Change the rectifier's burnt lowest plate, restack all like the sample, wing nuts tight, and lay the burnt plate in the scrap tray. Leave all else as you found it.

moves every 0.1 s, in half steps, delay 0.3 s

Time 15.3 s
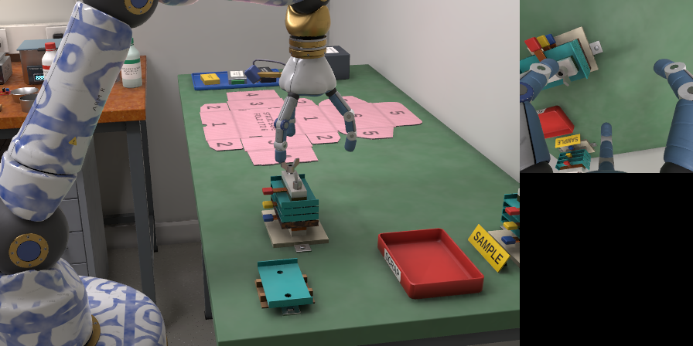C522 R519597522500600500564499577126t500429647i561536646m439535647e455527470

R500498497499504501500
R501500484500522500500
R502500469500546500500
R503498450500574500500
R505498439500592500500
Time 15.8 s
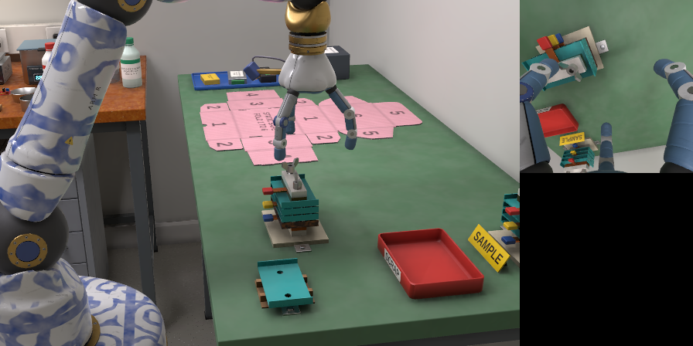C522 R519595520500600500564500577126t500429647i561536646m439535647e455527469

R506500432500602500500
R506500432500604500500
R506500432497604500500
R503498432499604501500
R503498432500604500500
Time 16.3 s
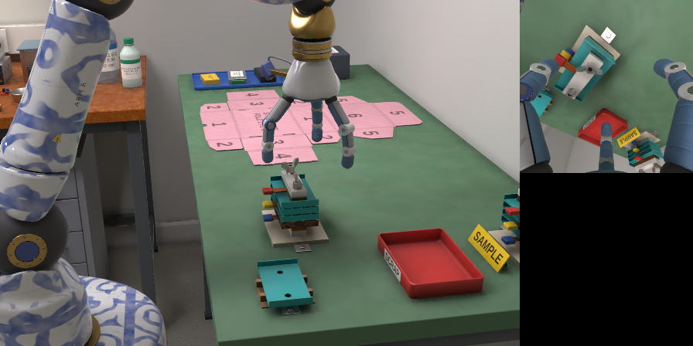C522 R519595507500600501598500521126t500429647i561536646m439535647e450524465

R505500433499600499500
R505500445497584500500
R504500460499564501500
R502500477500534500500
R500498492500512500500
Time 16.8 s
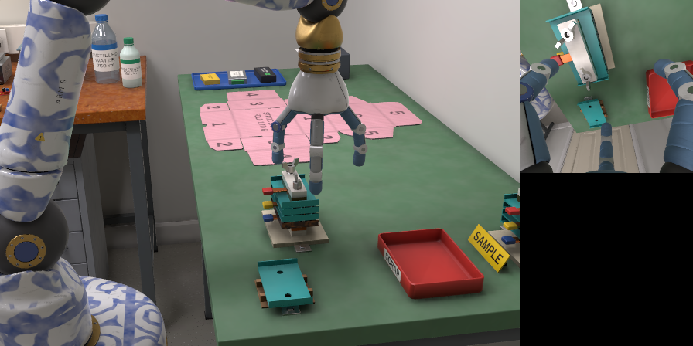C522 R521595490500600500575500434126t500429647i561536646m439535647e445522461

hold
hold
R517502494
R532504489
R528514491
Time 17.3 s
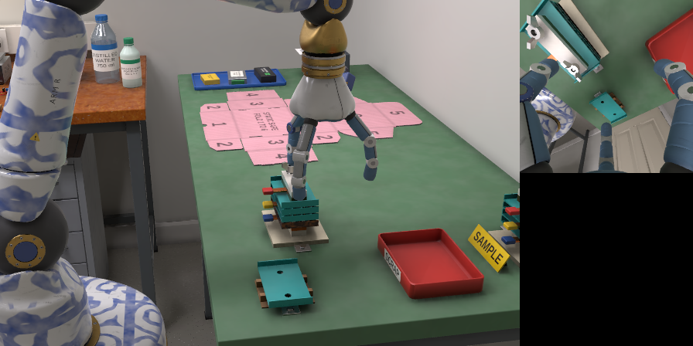C522 R521595484500600500552500415126t500429647i561536646m439535647e444521460

R510522495
R499528499
R500528503499492499500
R512518519499454499500
R523506540500412500500
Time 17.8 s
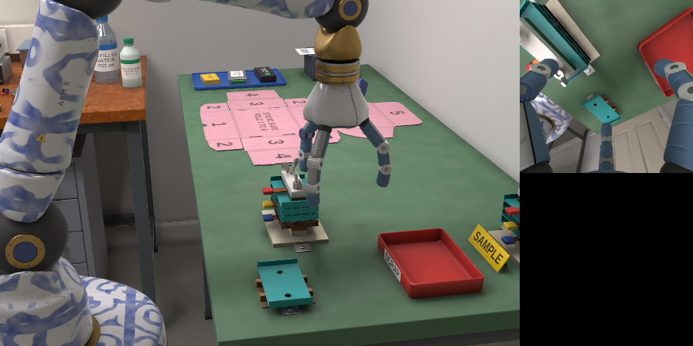C522 R526598482500600500552500415126t500429647i561536646m439535647e448523461

R523500554501388501500
R512500560501382501500
R498500561501382499500
R488500560501382499500
R475500556501380499500
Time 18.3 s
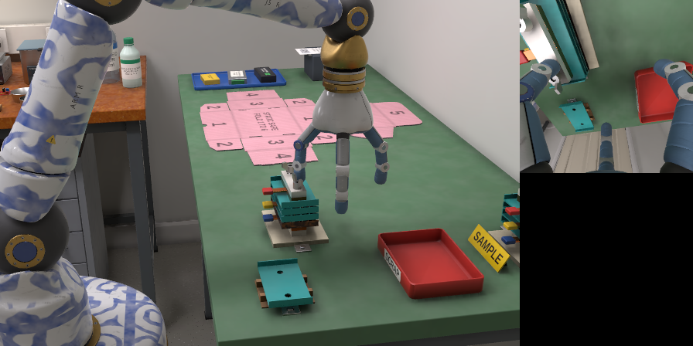C522 R530602490500600499588500452125t500430647i561536646m439535647e454525463

R465500549501380501500t500498499
R455500540501382501500t500497499
R450500530501382501500
R444498513501382501500
R445500500501388501500
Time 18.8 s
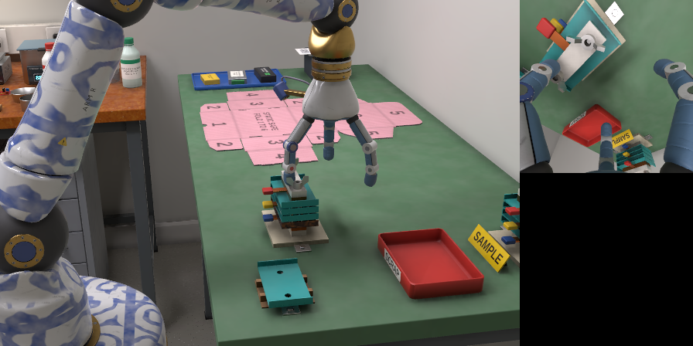C522 R525602505500600499585500552125t500431647i561536646m439535647e455526465

R464500494500426500500t500497500
R487500496500470500500t500496500
hold
R500498497
hold
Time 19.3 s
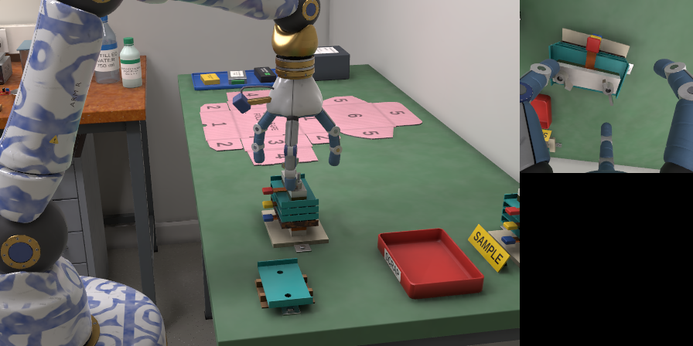C522 R513602509500600500510500599125t500430647i561536646m439535647e448523462

R507498496t500499499
R518498492
R531498496
R539498511
R531500529t500501500
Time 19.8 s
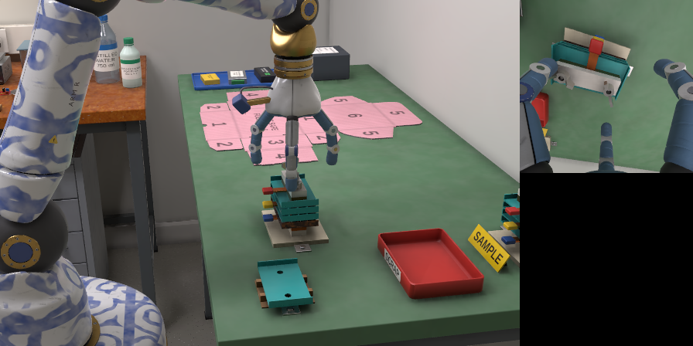C522 R513602509500600500508500600127t500428647i561536646m439535647e448523462

R509500544t500503501
R482500543t500504501
R463500528t500505501
R453500503t500506501
R455500477t500505501
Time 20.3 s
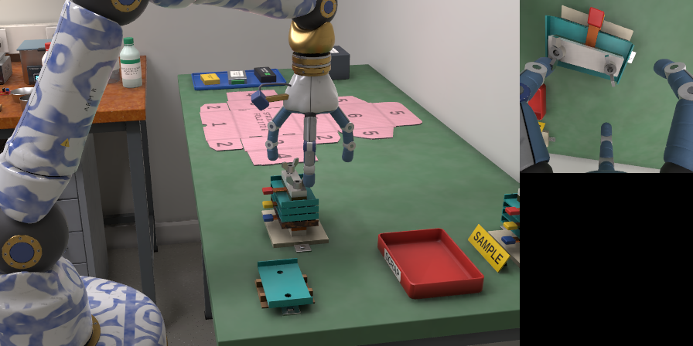C522 R519602513500600499508501600128t500425645i561536646m439535647e455526465

R473500458t500502501
R501498452t500499500
R526500461t500497500
R545500482t500494499
R547500508t500494499
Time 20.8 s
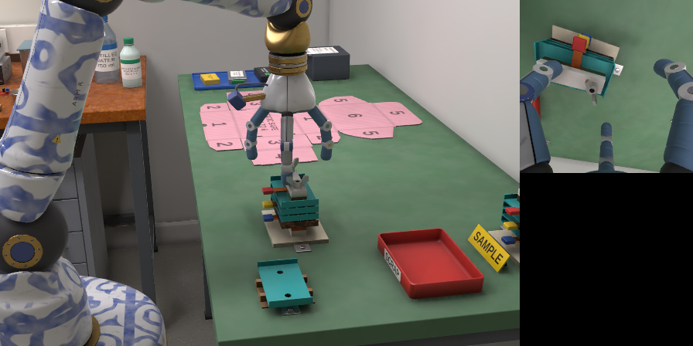C522 R510602513501600500507500600123t500434647i561536646m439535647e447523463

R538500533t500496499
R513500545t500499500
R486500544t500502501
R464500529t500504501
R452498507t500506501
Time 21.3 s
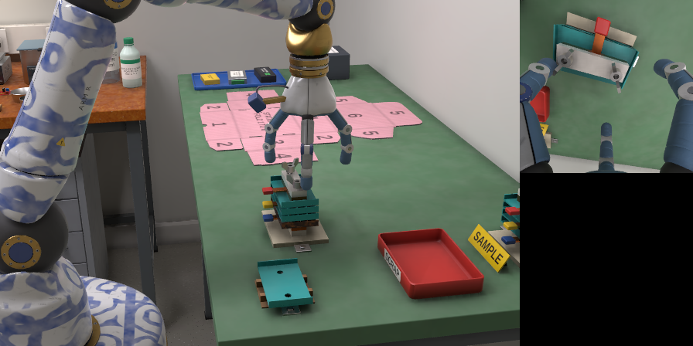C522 R519602510500600499509501600128t500426646i561536646m439535647e454525464

R450500483
R472498460t500501500
R498500452
R524500460t500497500
R542500479
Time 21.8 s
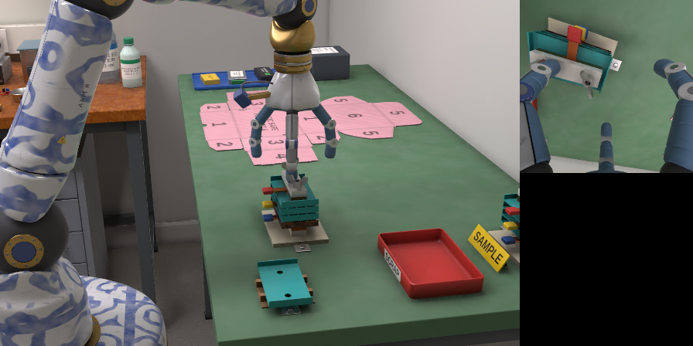C522 R511602515500600500507500600124t500431647i561536646m439535647e449523464

R548500504t500495499
R538500527
R516500545
R490500546
R467500532t500504501
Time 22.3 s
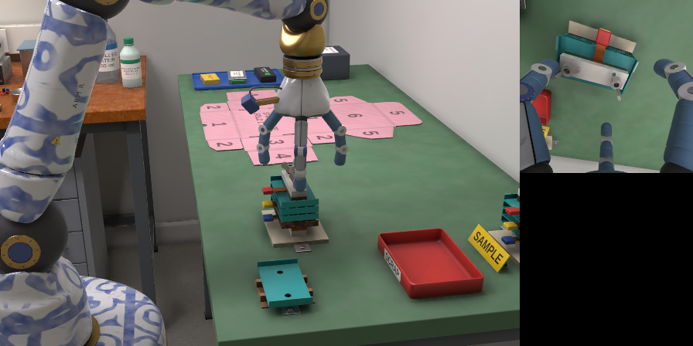C522 R517602508500600500508500600126t500428647i561536646m439535647e451524463

R454498511t500505501
R447500486t500505501
R466500463
R496500452
R523498458t500497500
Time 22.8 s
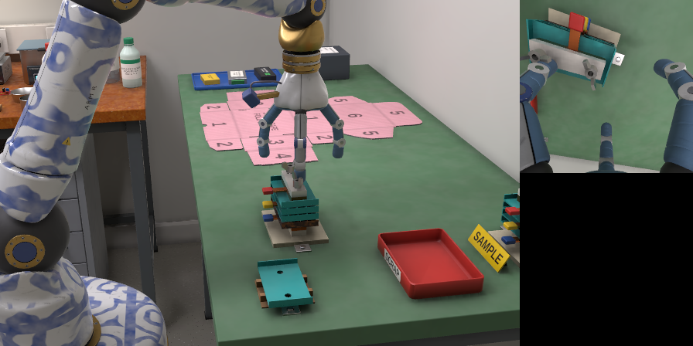C522 R515602516500600499507501600126t500429646i561536646m439535647e452525465

R542500476
R547500500t500495499
R539500526
R518500545
R493500551
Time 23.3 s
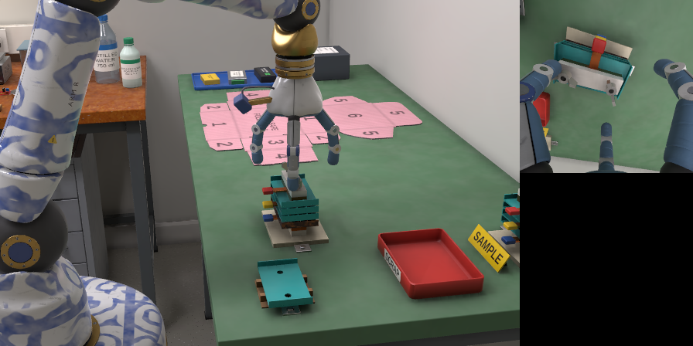C522 R514602508500600500508500600125t500431647i561536646m439535647e449523462

R473500538t500504501
R458498510t500505501
R459494489t500505501
R476488488t500502500
R506480497
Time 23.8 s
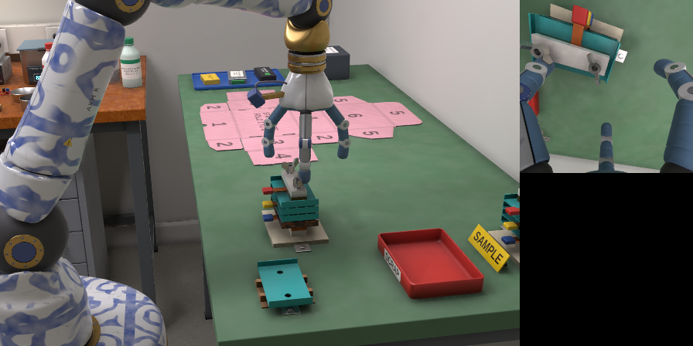C522 R517602516500600499508501600128t500425646i561536646m439535647e454526466

R538468503t500499500
R548470501t500499500
R530484500
R508494500
hold
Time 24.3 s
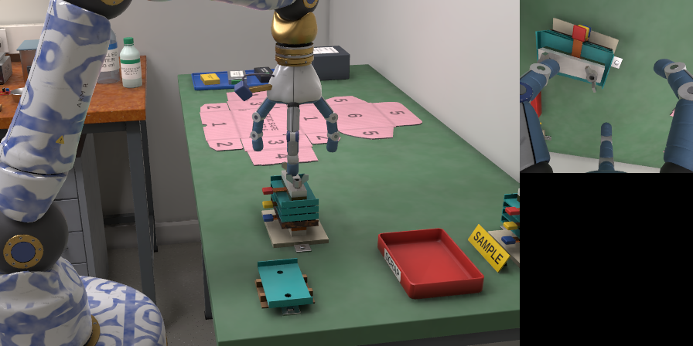C522 R515598515500600500508500600125t500430646i561536646m439535647e451524465

hold
R498494493500490500500t500505500i495497500m504497500
R497486483500476500500t500511500i491494500m509495500
R492488468500454500500t500512500i489494500m511494500
R489496454500436500500i489494500m511494500
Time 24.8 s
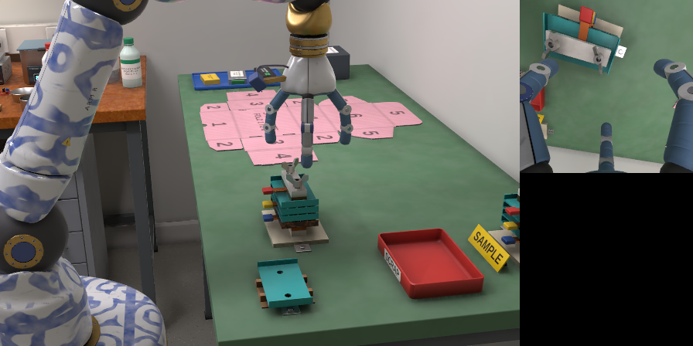C522 R519595515500600500508500600126t500429646i561536646m439535647e454526466

R485500442501424501500t500505500i489494500m511494500
R485500440501418501500t500504500i489494500m511494500
R485500442500418500500t500505500i489494500m510494500
R487500447500424500500t500507500i490494500m510494500
R490508461499442501500t500509500i490494500m510494500
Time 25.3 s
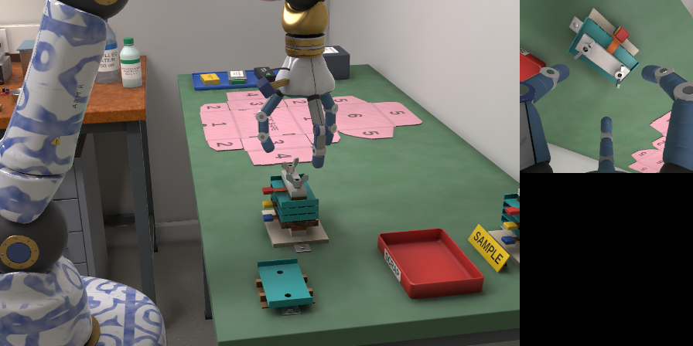C522 R516594506500600500465500594095t500442646i547527646m453528647e449523461

R494514475499464501500t500509500i490494500m510494500
R497512489497484500500t500512500i490494500m510494500
R498502496t500512500i491494500m510494500
R500500500500500500500t500512500i496497500m504497500
Rt500512500i496498500m504498500
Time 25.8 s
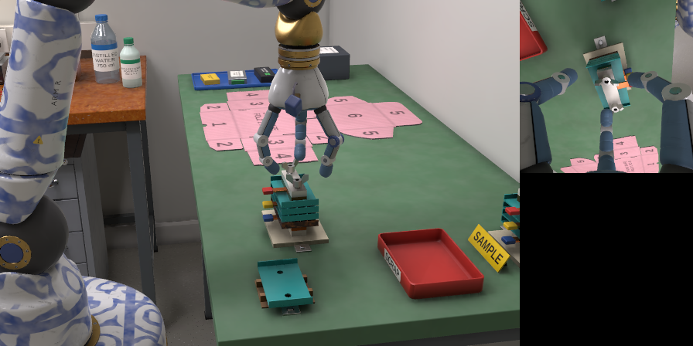C522 R514595495500600500419500559065t500453646i532519647m468519647e442520457

Rt500503499i495497498m505497498
R500498500t500514495i479488491m521488491
R500500500t500504500i498499500m502499500
R499510499t500501501i500500502m500500502
R500522497t500499502i503502504m497502504
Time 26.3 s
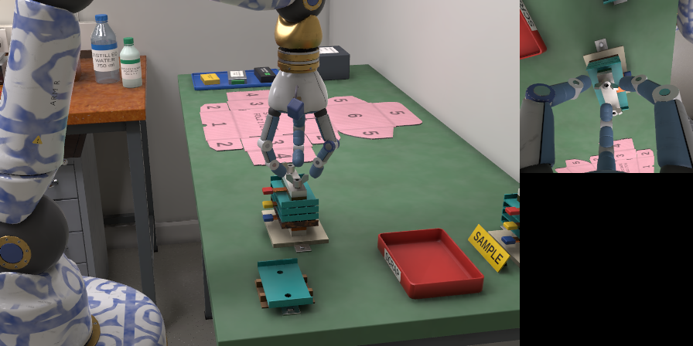C522 R513596494500600500418500558039t500470646i523513646m477513646e442520457

R501526499500498500500t500502501
R501524499t500503501i497498501m503498501
R500516500t500504500i496498500m504498500
Rt500505500i496498500m504497500
R500502500501494499500t500505500i495497500m505497500
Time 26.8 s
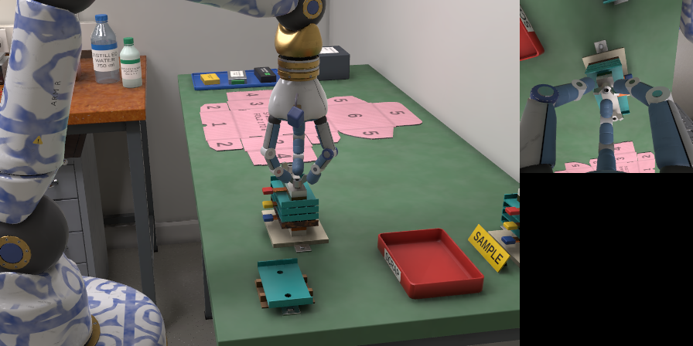C522 R513599494500600500418500557026t500475646i516509646m484510646e443521457

R500500500500484500500t500505500m500500499
R499500499500480500500t500505500m500500499
R501500499500478500500t500505500i500500499
R500500500500478500500t500505500
R500498500500478500500t500505500
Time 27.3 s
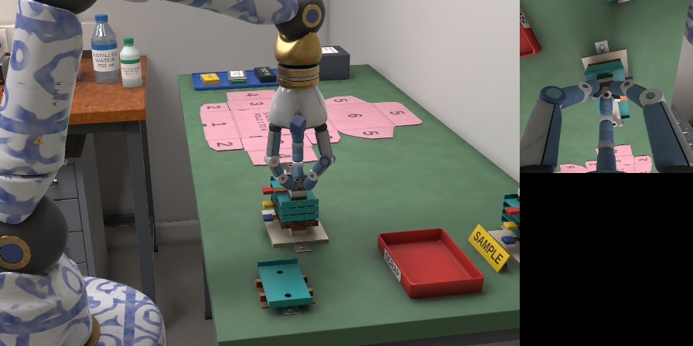C522 R513601494500600500415500553015t500482647i511507647m487507647e443521457

R500492500500484500500t500505500
R500482500t500502499i497499499m503498499
R510470504t500505497i493496497m507496497
R521462506t500507495i489494494m512493494
R543482513t500508495
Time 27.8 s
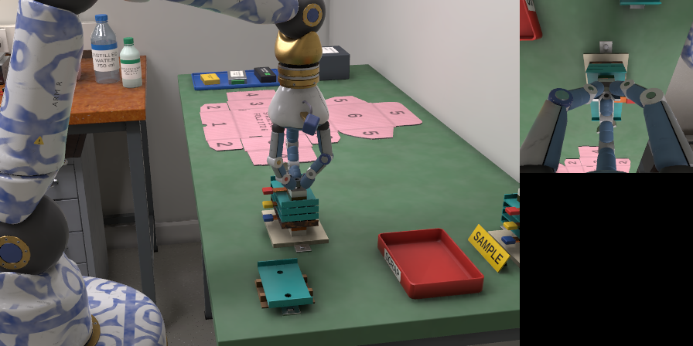C522 R514601494500600500407500536012t500488647i512507646m486508647e443521456

R564514519
R579542524t500507497
R583554526t500506497i490496495m511493494
R574566523
R561580519
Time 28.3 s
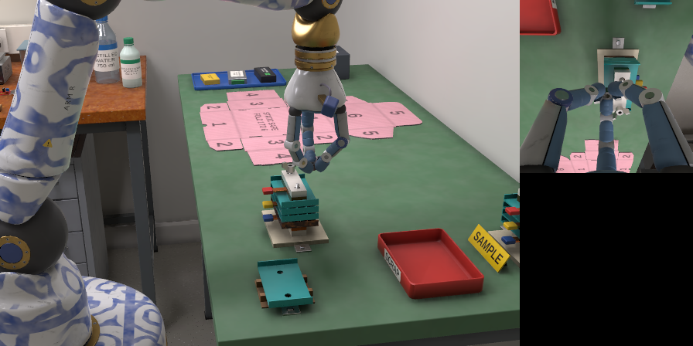C522 R522597496500600500407500536008t500490645i510505646m487508646e451523457

R541582511
R523576508
R510558504
R503538500
R500518500i489497495
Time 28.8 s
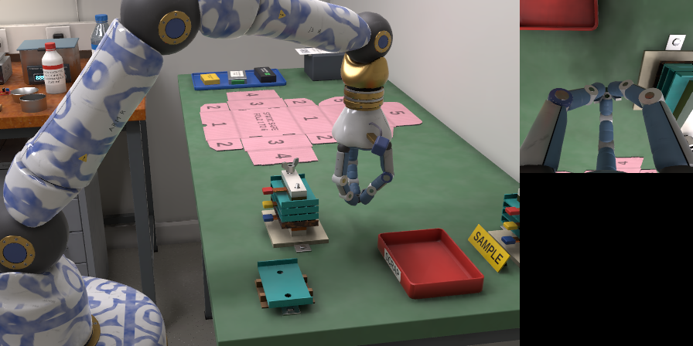C522 R539615501499600500407499536009t500490646i510505646m487507646e471534461

hold
R500500500
hold
Rt500505498i491497496m510495495
Rt500502499i496499498m504498498
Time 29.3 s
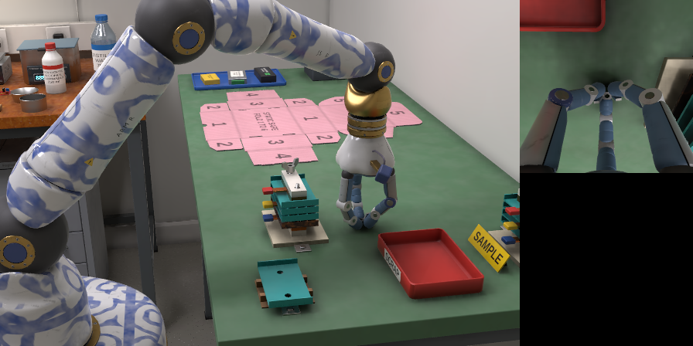C522 R540624502500600500407500536009t500490646i510505646m487507646e474537462

R500498500500498500500t500499500i501500500m499500500
Ri501501500m499501500
Rt500498500i501501500m499501500
Rt500498500i502501500m499501500
Rt500495500i504503500m496502500
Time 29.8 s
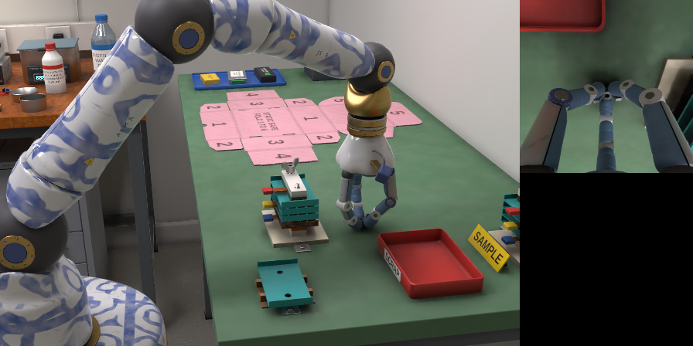C522 R540623502500600500407500536010t500489646i511506646m486508647e473537462

R500478500t500489500i509506500m492505500
R499450499500502500500t500489500i509506500
R493420502500516500500m496503500
R487402505500534500500
R476410508500560500500
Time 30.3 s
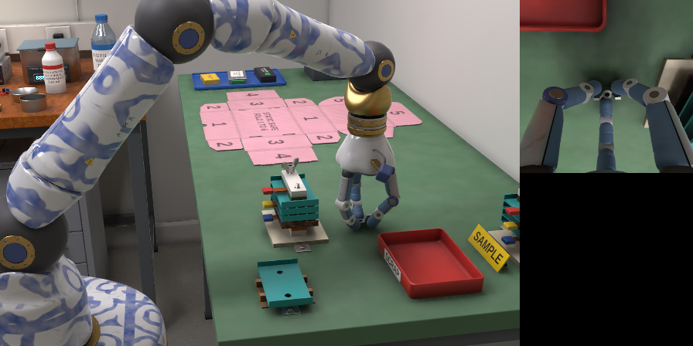C522 R540622502500600500406500535022t500482646i516509646m482510647e473536461

R466434510500584500500
R461458510500600500500
R458472510500606500500
R457480511500608500500
R457482511499610501500
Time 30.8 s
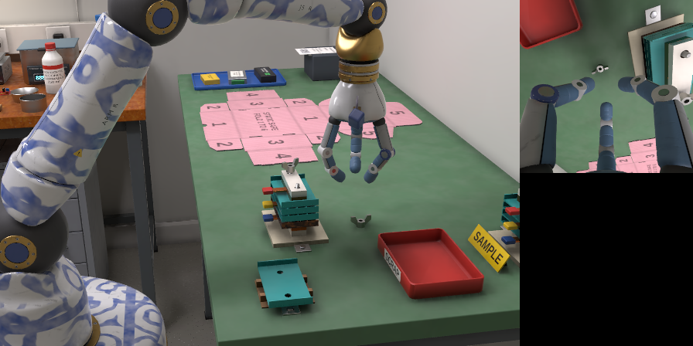C522 R536601503501600500428500569035t500475646i522513646m478513647e465531463

R457482511499612501500
R458480510500612500500
R457480511500612500500
R457482511501610501500
R459484511501606501500
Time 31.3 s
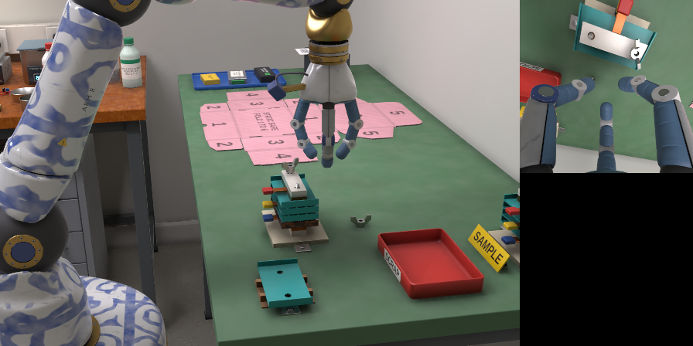C522 R524596506501600500516500599035t500475646i522513646m478513647e454525465

R461486510500602500500
R471506508499578501500
R482530505499550501500
R493532502500524500500
hold
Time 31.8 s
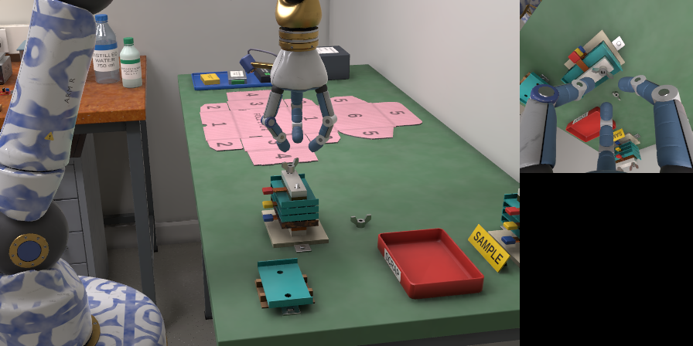C522 R514591509501600500590499543035t500475646i522513646m478513647e445522465

hold
hold
R499512499m502499500
R499524499501500501500t500504501i497498501m505497500
R500528500
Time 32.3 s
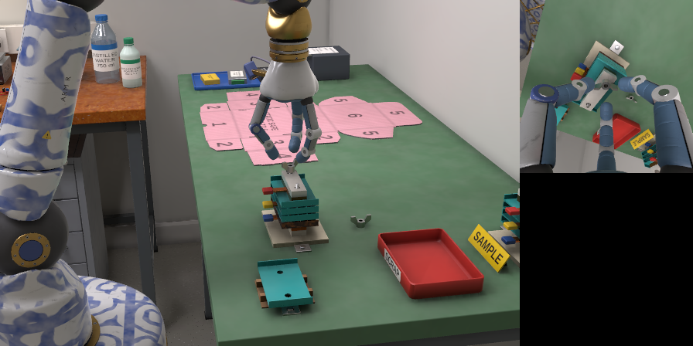C522 R511596510501600500598499521035t500475646i522513646m478513647e443522465

R501524499500498500500t500504500i496498500m505497500
R499514499t500506500i495497500m505497500
R499504499500498500500t500506500i495497500m505497500
R500500500500492500500t500505500i495497500m505497500
R500500500500484500500t500506500i495497500m505497500
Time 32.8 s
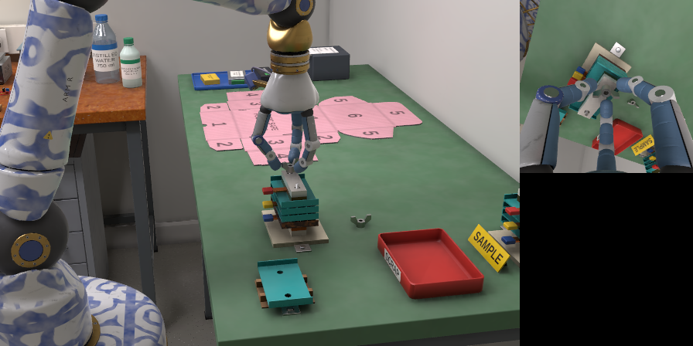C522 R511601510500600500598500521027t500478647i520511647m482510647e444522465

R500500500500480500500t500506500i495497500m505497500
R500498500500478500500t500500499i497498499m501500499
R500500500500476500500t500503498i495498497m506496496
R500498500500478500500t500506496i491496494m511494493
R500490500t500509496i489496494m514492492
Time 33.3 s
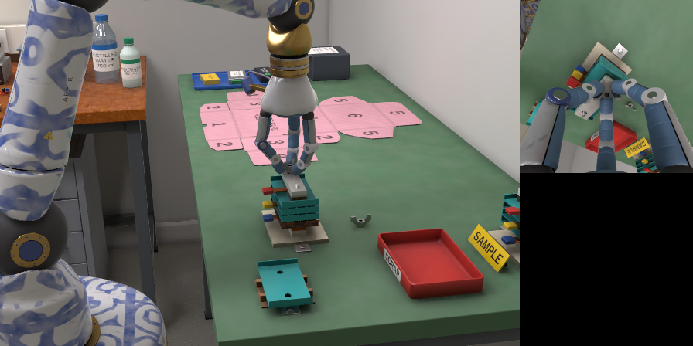C522 R511602509500600500595500530013t500487647i514507648m487507648e444522465

R499480501500496500500i490497495
R486472509t500506497
R474472519m512493493
R453490533
R438514546m513493493
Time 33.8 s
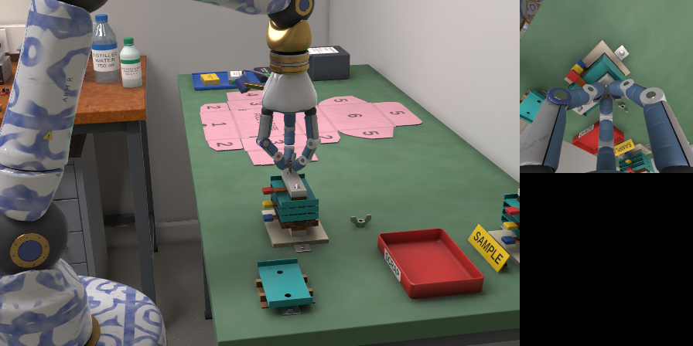C522 R511600510500600500590500544009t500489646i511505646m488506647e444522465

R427534552
R427548552i490499495
R435564546
R449578537
R468582522
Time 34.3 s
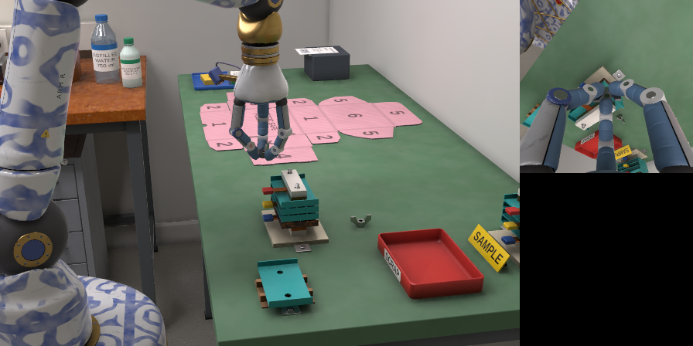C522 R498600519500600500590500543009t500488646i511505646m488506647e439520465

R483576509
R494556503
R497536500
R500516500
hold
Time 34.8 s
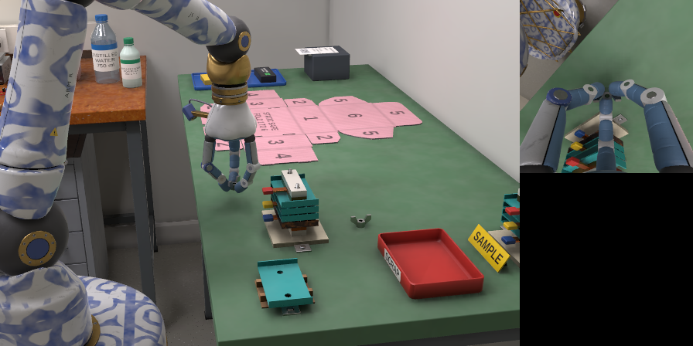C522 R487619527500600500590500544009t500489645i511506645m488506647e440522469

hold
Rt500503499i495500498m507497497
R501500499500498500500t500501500i500500501m501500500
Rt500499500i501500500m499501500
Rt500498500i501501500m498501500
R500500500t500498499i501502499
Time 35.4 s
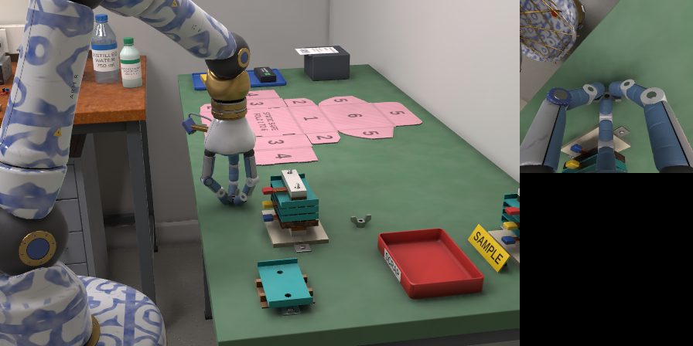C522 R486624527500600500590500544009t500489646i511506645m488506647e442522470

R500496500t500497500i502502500m497501500
R500476500t500490500i509506500m491505500
R500452500t500485501i513508501m487508500
R500422500t500482501i516510501m485509500
R501402501t500482501i516510501m485509500
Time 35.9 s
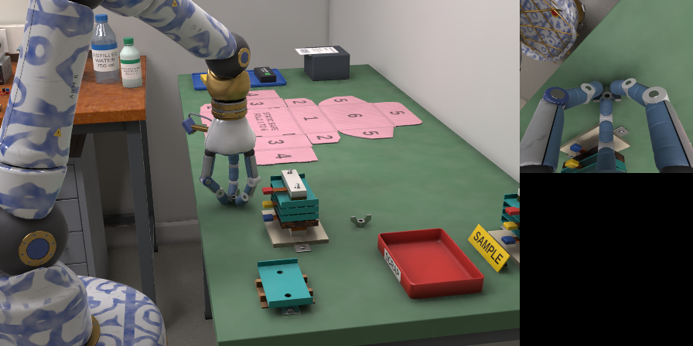C522 R487623527500600500590500544015t500486645i514507645m486508647e442522470

R504398496500502500500t500482500i516510500m485509500
R511408485500506500500t500482500i517510500m484509500
R527436459499514501500t500482500i517510500m484510500
R543464436499520501500t500482500i517510500m484510500
R554482419499526501500t500482500i516509500m484510500
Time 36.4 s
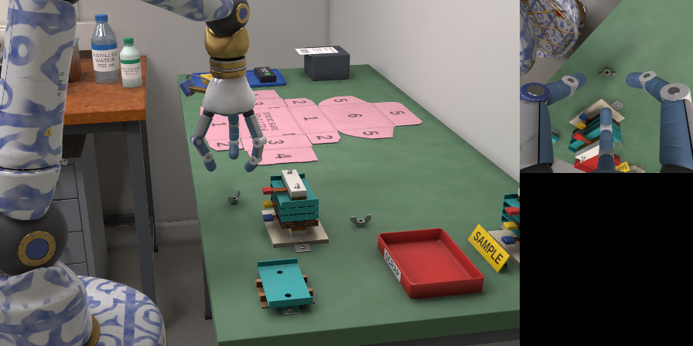C522 R487603527501600500590499544063t500460647i534520647m466519647e436520466

R557486413500528500500t500482500i516509500m484509500
R552496418500528500500t500487499i512507499m487507499
R546508431500524500500t500492499
R528528458499514499500t500496500
R512544481499506499500t500498500
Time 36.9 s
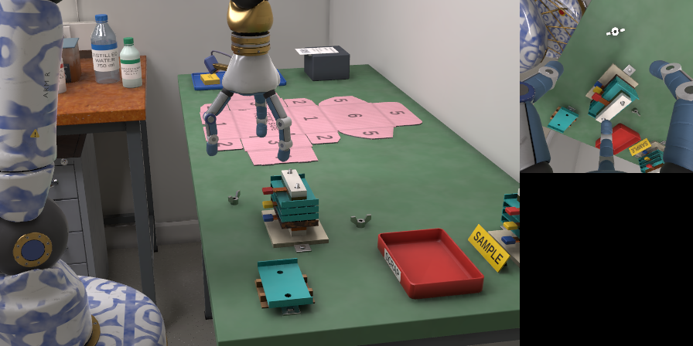C522 R498593511500600501596500527121t500431647i560534647m441534647e434519461

R501546496
R501542499
R500538500
R500534500
R497522500
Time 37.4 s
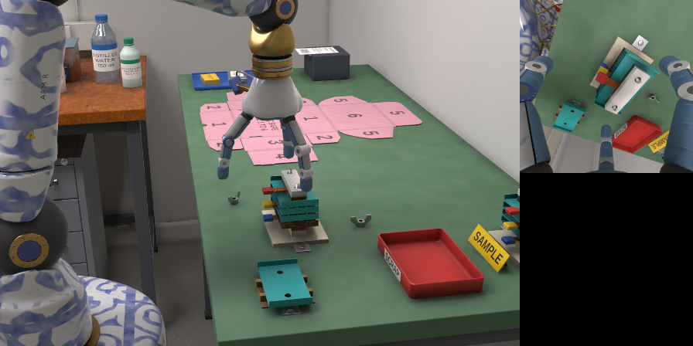C522 R504601500500600500599500515138t500423647i567538646m434538646e435519460

hold
R500500500
hold
hold
hold
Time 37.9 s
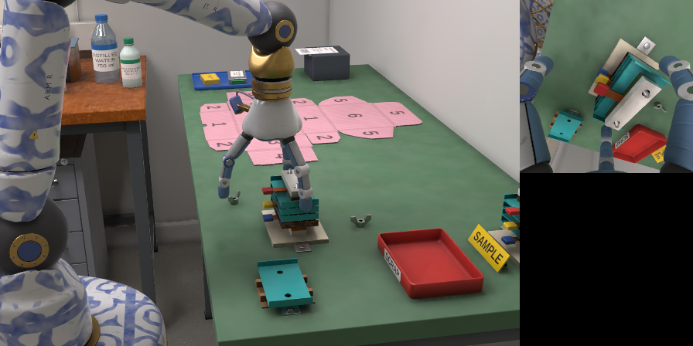C522 R504608500500600500599500515138t500423647i567538646m434538646e437520461

Ri488493502m513493502
Ri484491503m516491503
Ri484491502m515491502
Ri484491501m514492500
Ri480490501m518492500
hold
Ri480493501m517494501
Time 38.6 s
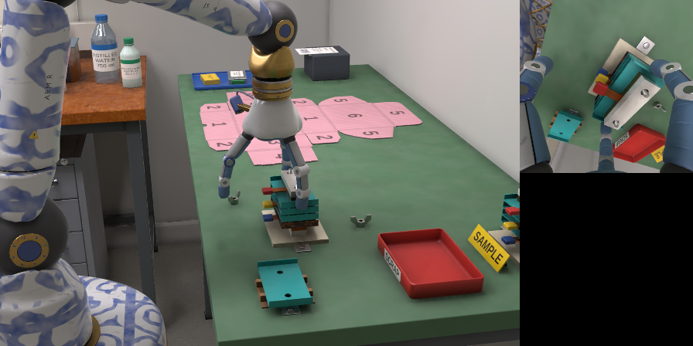C522 R504608500500600500599500515124t500423646i559533648m442532648e437520461

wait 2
R503496500
R507490501
R507470501
R503448503
R499424510500502500500
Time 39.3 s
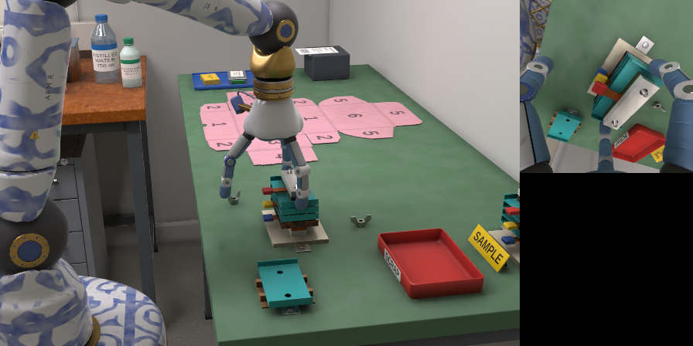C522 R505608501500600500599500515122t500423647i558531648m443530648e437520461

R498410523500504500500
R495428553500508500500
R490462581500512500500
R490500598497516500500
R489522599499516499500
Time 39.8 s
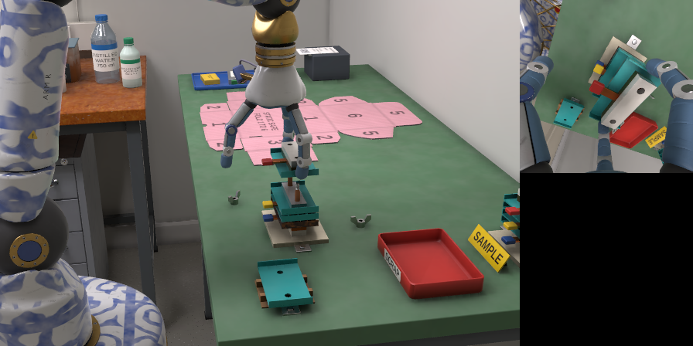C522 R505593503500600500599500514121t500423647i557528648m442528648e436519460

R488536601501516499500
R486540599503514500500
R489550594501514499500
R489560585501514499500
R491576568501512499500
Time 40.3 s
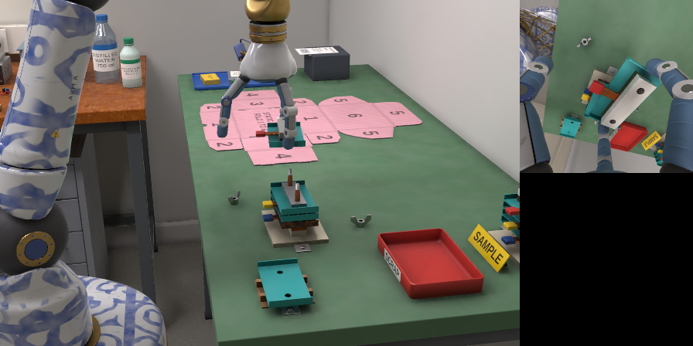C522 R502593527500600499600500501121t500423647i557528648m442528648e444523470

R493586551501508499500
R497588530
R498578511
R500556500
R500534497
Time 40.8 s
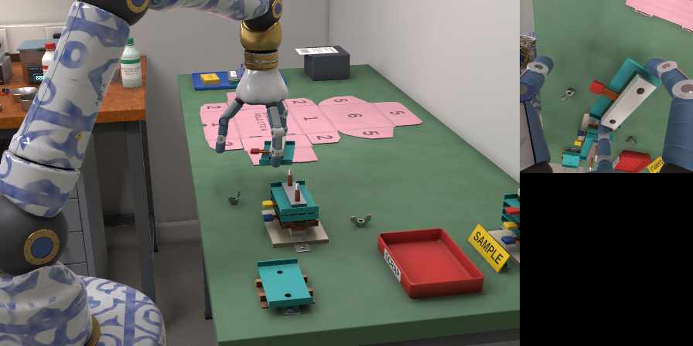C522 R500610547500600499599500490121t500423647i557528648m442528648e452530483

R501514499
hold
R500502500
hold
Ri508505500m493504500
